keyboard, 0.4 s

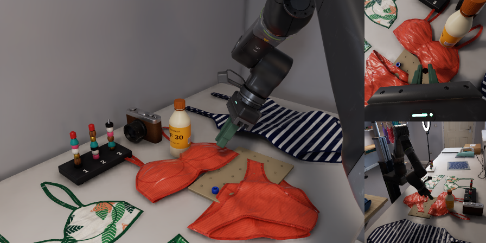R 94 435 764, -50 87 -2, -4 0 100, 14. Base. Camera 526, -1 45 90, 100 1 0

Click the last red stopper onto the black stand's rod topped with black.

> a7 r91 w2 e2 x14
